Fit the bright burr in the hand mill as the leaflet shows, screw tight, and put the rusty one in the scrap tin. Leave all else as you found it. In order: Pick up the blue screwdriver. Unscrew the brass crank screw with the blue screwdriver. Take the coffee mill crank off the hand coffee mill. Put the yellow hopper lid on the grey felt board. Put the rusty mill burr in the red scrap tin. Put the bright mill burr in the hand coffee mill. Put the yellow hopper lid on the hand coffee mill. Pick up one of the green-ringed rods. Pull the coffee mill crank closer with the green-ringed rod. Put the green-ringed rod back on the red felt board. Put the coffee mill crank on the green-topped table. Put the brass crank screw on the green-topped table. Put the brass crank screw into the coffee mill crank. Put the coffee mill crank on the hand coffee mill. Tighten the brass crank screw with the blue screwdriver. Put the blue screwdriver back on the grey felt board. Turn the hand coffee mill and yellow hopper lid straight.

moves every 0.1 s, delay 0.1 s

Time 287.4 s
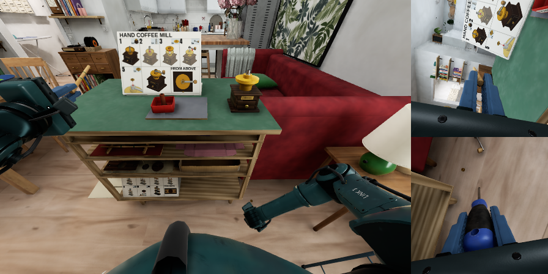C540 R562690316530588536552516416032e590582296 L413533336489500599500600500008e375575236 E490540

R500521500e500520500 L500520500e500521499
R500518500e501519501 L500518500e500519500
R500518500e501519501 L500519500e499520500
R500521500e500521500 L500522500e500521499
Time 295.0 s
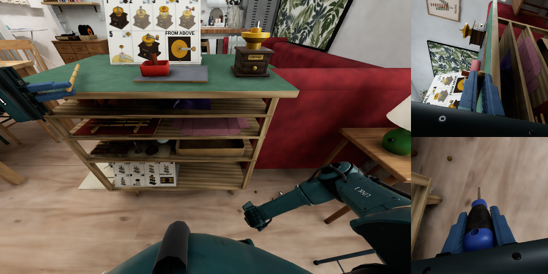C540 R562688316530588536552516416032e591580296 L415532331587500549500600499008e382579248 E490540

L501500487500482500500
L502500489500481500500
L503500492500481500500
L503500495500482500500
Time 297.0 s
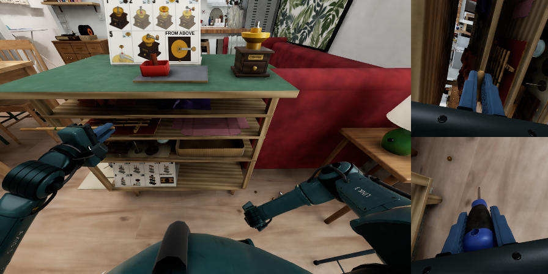C540 R562688316531588536552516416032e591580296 L422572341508514599500599486008e396601225 E490540

L501547521e542527500
L500542519e541523502
L500531514e531515503
L500519509500499500500e521509503
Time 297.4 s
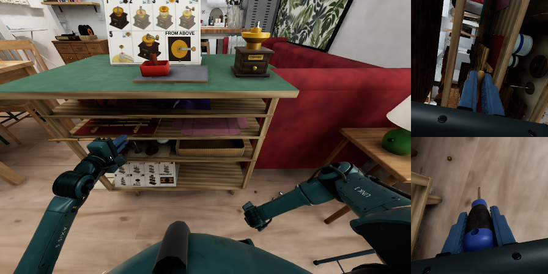C540 R562689316530588536552516416032e591580296 L422589348509514599500599486008e412611225 E490540

L500509504e511504502
hold
hold
hold
L500500506
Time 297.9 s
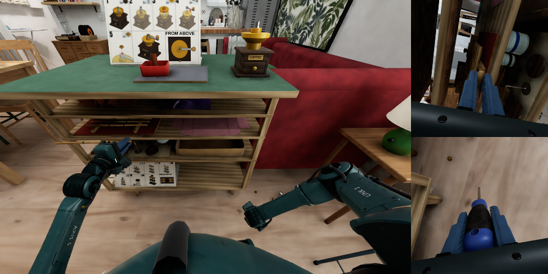C540 R562689316530588536552516416032e591580296 L422592350508514599501599486008e415612226 E490540

L501500513
L502500521
L503501527
L503501530
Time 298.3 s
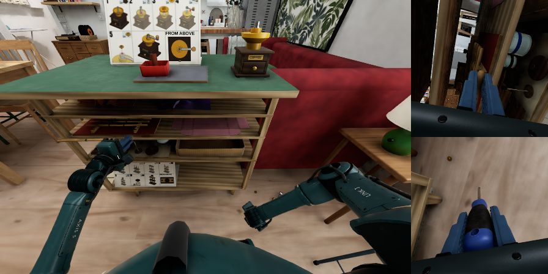C540 R562689316531588536552516416032e591580296 L423592356508514599500599486008e415611233 E490540

L503502530
L502502527
L502501524
L500501520
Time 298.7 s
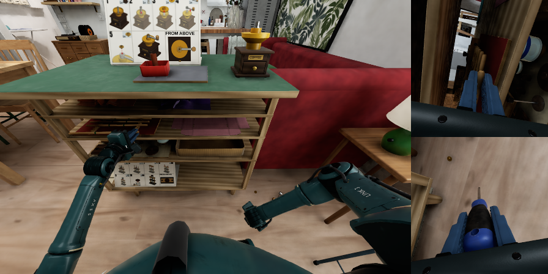C540 R562689316531588536552516416032e591580296 L424593368508514599500599486008e417609244 E490540

L500501517
L500502515
L500501515
L500501512
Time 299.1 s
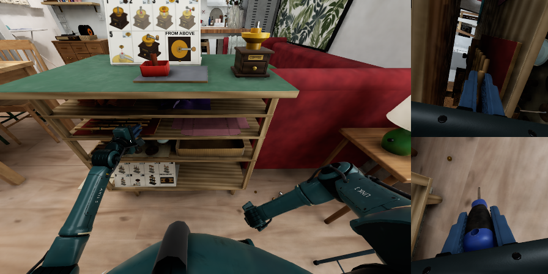C540 R562689316530588536552516416032e591580296 L424593376508514599500599486008e417606250 E490540

L500500508
hold
L500500501
hold
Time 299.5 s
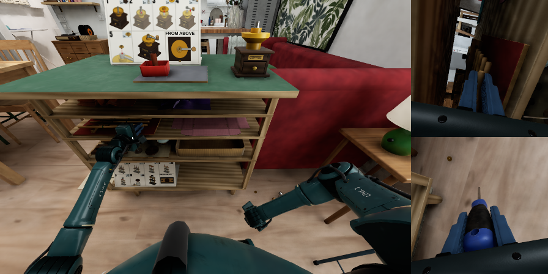C540 R562689316530588536552516416032e591580296 L424593379508514599500599486008e417605252 E490540

hold
L499501500500501500500
L499502500500502500500
L499503500
L501503500
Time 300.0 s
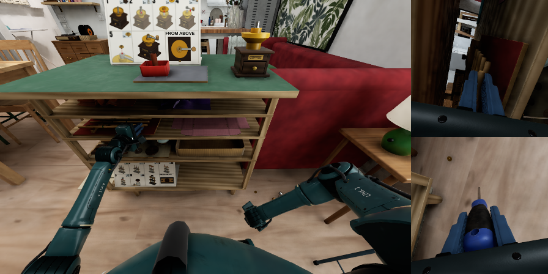C540 R562689316530588536552516416032e591580296 L423594379510514599500599486008e415605252 E490540

L501504500500501500500
L500504500
L499504500
L500504500
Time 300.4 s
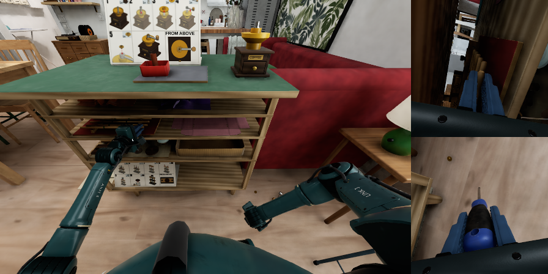C540 R562689316530588536552516416032e591580296 L424596379511514598500599486008e415605251 E490540

L500504500
hold
hold
L500502500500499499500
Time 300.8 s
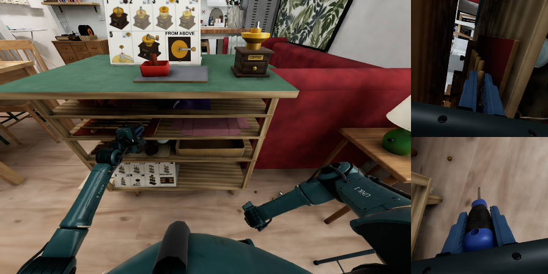C540 R562689316530588536552516416032e591580296 L424596379510514598499599486008e415605251 E490540

hold
L500502500499498499500
hold
hold
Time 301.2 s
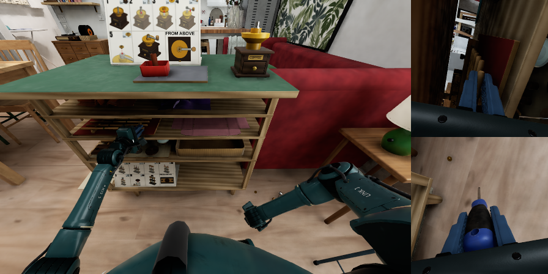C540 R562689316530588536552516416032e591580296 L424596379508514599500599486008e417606251 E490540

L500501500500500500500
hold
hold
L500501500500500500514
L500501500500500500507
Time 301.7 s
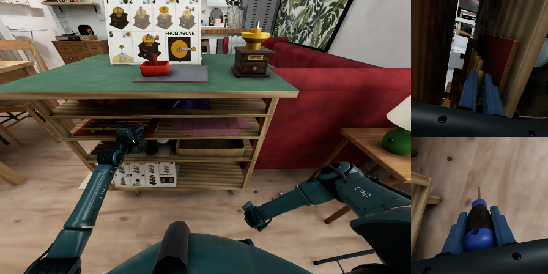C540 R562689316530588536552516416032e591580296 L424597379508514599500599486010e417606251 E490540

hold
L500505500
hold
L500502499
L500502497
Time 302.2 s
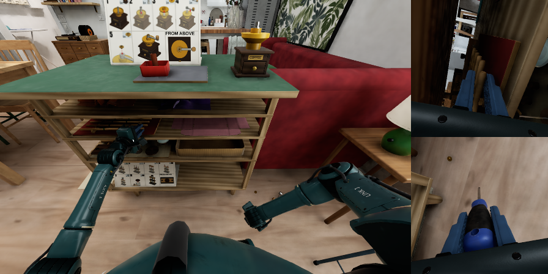C540 R562689316530588536552516416032e591580296 L424596379508513599500599487015e417606251 E490540

L500502495
L500502493
L500501492
L500500490
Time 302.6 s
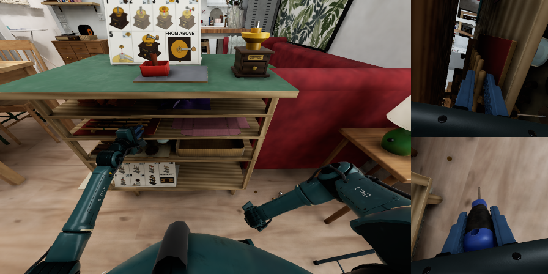C540 R562689316530588536552516416032e591580296 L424596376508513599500599487015e417607249 E490540

L500499484
L500498479
L500496476
L500494474
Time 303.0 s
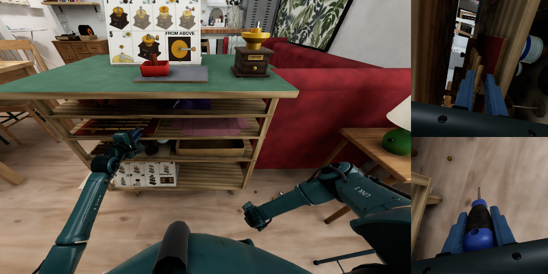C540 R562689316530588536552516416032e591580296 L424596368508514599500599486015e417609242 E490540

L501494469
L501493464
L501492460e504508466
L500492459e511508466
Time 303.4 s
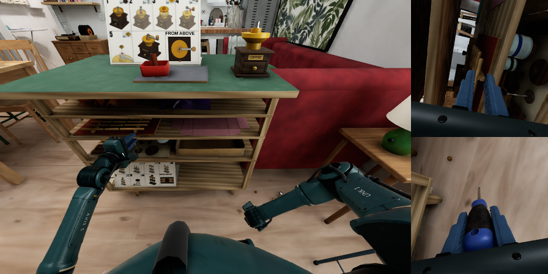C540 R562688316530588536552516416032e591580296 L424593353508514599500599486015e417612229 E490540

L501493464e510506469
L501494472
L500497485
hold
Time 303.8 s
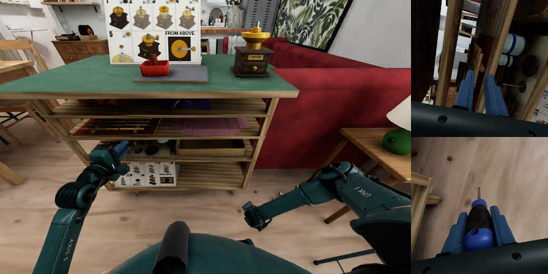C540 R562688316530588536552516416032e591580296 L424590341508514599500599486015e419614218 E490540

L500500500
hold
L500501500500500500529
L502506500499500500500
L504514501497501500500
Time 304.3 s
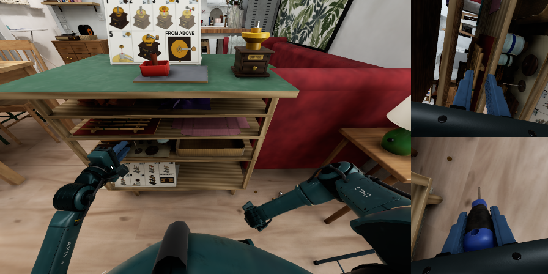C540 R562688316530588536552516416032e591580296 L425591341508514599500599486028e419614218 E490540

L506526501495502500500
L509536501493504499500
L512546501491504499500
L513552500490504499500
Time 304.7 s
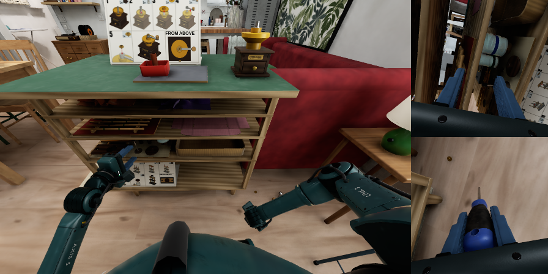C540 R562688316530588536552516416032e591580296 L428605342513524596500597476044e418613217 E490540

L512554498490504499500
L510554495490504499500
L508554491490504499500
L506554487490503500500
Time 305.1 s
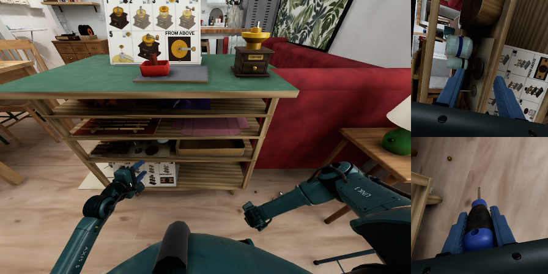C540 R562688316530588536552516416032e591580296 L433628340519537591500593462044e416612215 E490540

L505553485490503501500
L504552484490503500500
L501551481490502501500
L499550478490502501500
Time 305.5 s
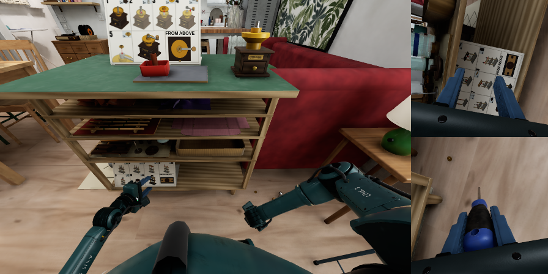C540 R562688316530588536552516416032e591580296 L434651333521550584497586450044e414611213 E490540

L498549475490502501500
L494548474490501502500
L493547472490501503500
L492546470490501503500
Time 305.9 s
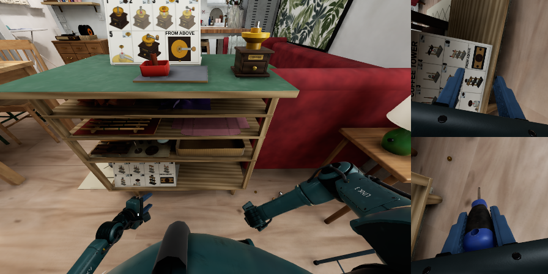C540 R562688316530588536552516416032e591580296 L432671321522562576494578438044e411610210 E490540

L489544467490501503500
L486542466491501503500
L484540465491500503500
L482539463491500504500e496497494
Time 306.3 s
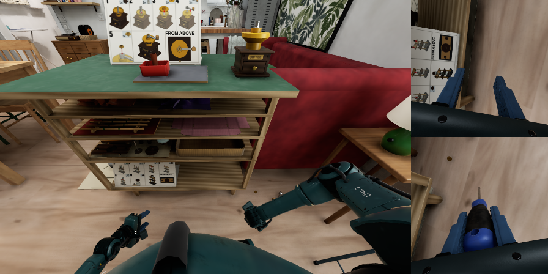C540 R562688316530588536552516416032e591580296 L426689307519572566490569428044e408608208 E490540

L481536462491500504500e496496494
L479534461491501504500e493495496
L477531461491501505500e491494496
L475528460492500505500e491494495
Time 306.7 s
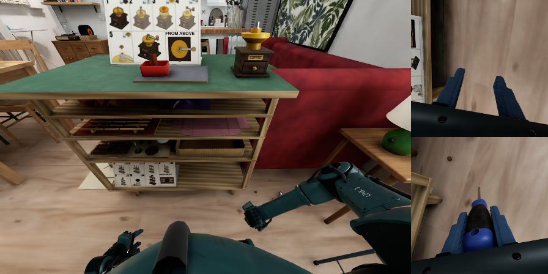C540 R562689316530588536552516416032e591580296 L418704291515581556485558420044e405606206 E490540

L473526459492500505500
L473524460492500505500
L474521464493500505500
L478518468494500505500
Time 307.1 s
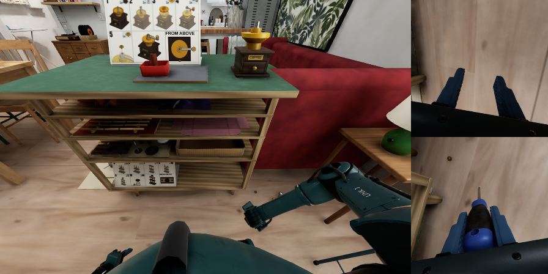C540 R562689316530588536552516416032e591580296 L407714274509588547482548414044e401604205 E490540

L484513478496500503500
L490508486497500502500
L494503494
L499502497
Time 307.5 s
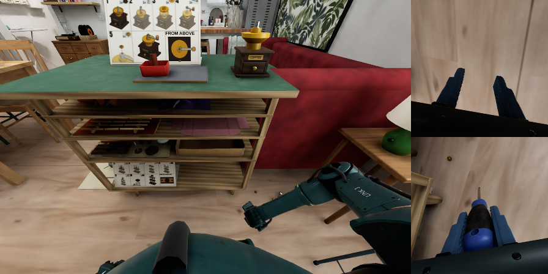C540 R562689316530588536552516416032e591580296 L402717267506590543480543412044e400603206 E490540

hold
hold
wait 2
L502500500500498499500
L503500500500497497500
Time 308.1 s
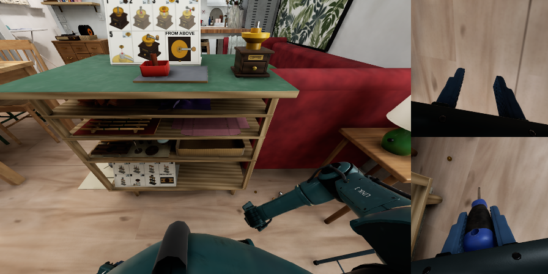C540 R562689316530588536552516416032e591580296 L401718267505590543480543412044e400603206 E490540

L505500500499495496500
L504500502499493495500
L509501501499492493500
L508500502499491492500
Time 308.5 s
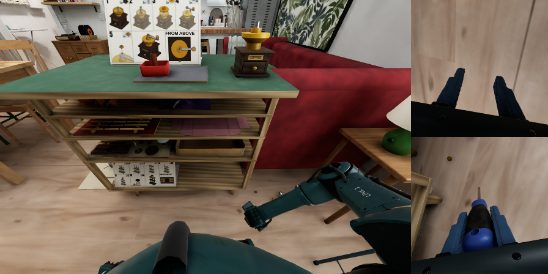C540 R562689316530588536552516416032e591580296 L404718267508590543491543410044e400603207 E490540

L511500501498489491500
L512500502497487490500
L514500502496485488500e500501503
L514499503496484487500e497499506
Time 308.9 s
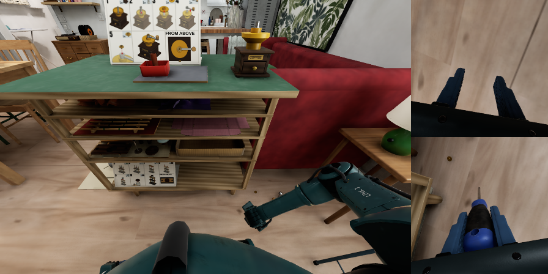C540 R562689316530588536552516416032e591580296 L408718268513590541512540409044e400603208 E490540

L515499503496483486500e497499506
L518498502496482485500e498500505
L519498503495480484500e499500506
L519497503494479483500e499500506
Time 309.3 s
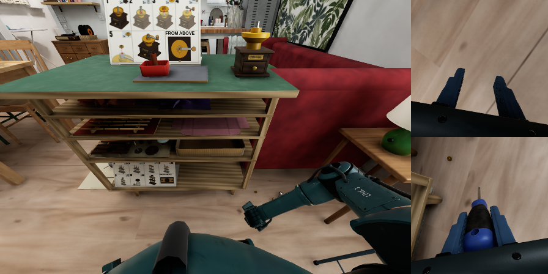C540 R562688316530588536552516416032e591580296 L415717269521589540543529414044e399603210 E490540

L520497504493478482500e499500506
L520496504492477481500e498500507
L521495504491476480500e498499507
L520494505490475480500e498499507
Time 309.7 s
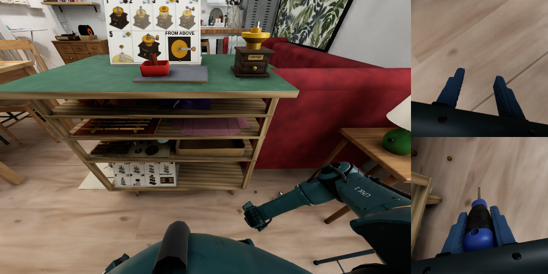C540 R562688316530588536552516416032e591580296 L423716271531586540574504433044e398603213 E490540

L520494505490474479500e499499507
L519493505489474479500
L519492505488473479500
L518491506487473478500e498499508
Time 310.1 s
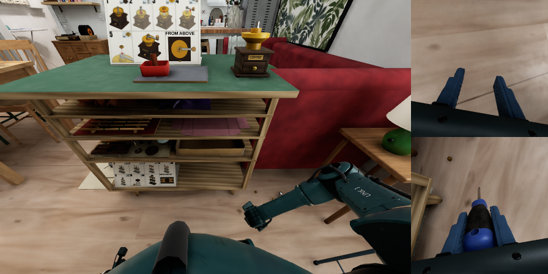C540 R562689316531588536552516416032e591580296 L432713273541582540590471467044e398603216 E490540

L517492507486472478500e497498510
L514492508486472478500e497499510
L514491508485471478500e498499508
L511491508485471478500e497498508
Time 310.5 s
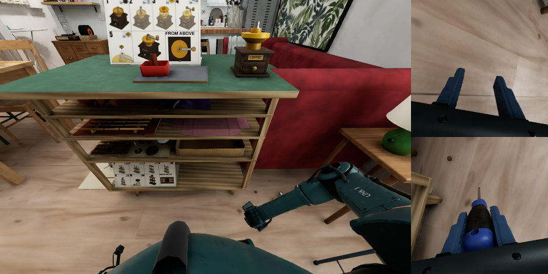C540 R562689316530588536552516416032e591580296 L439710275549575544580441512044e397602220 E490540

L509492508485471478500e498498508
L506493509484471478500e498499508
L505493509484471479500e498498508
L503494509484471479500e498498508
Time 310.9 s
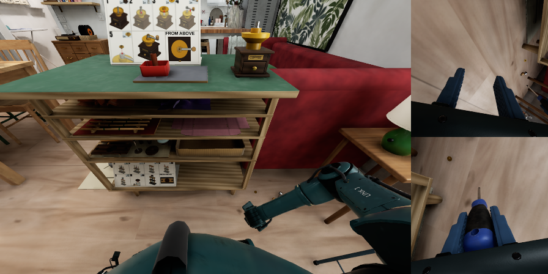C540 R562689316530588536552516416032e591580296 L442707279552570549543429555044e396601223 E490540

L500496508484471480500e498498508
L497497508484471480500e498498508
L495498507484471481500e497497507
L493499507484471482500e497497507
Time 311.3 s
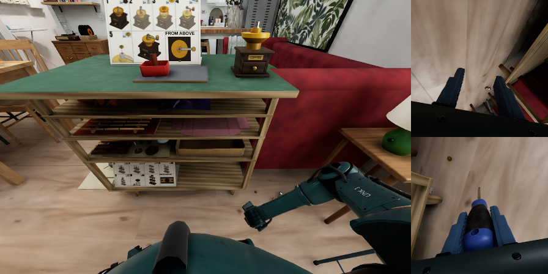C540 R562689316530588536552516416032e591580296 L442705283550567555494439579044e395600226 E490540

L492500505485472483500e498497507
L490502503486473484500e498498506
L488505499485473485500e498498505
L487509495485474487500e499499504
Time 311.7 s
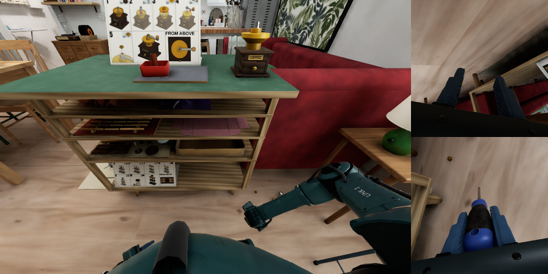C540 R562689316530588536552516416032e591580296 L438705284542568560448464578044e394599229 E490540

L485511489486475489500e500499502
L484514483486477490500e500500501
L483516478486478492500e500500500
L482518474487479494500e501501499
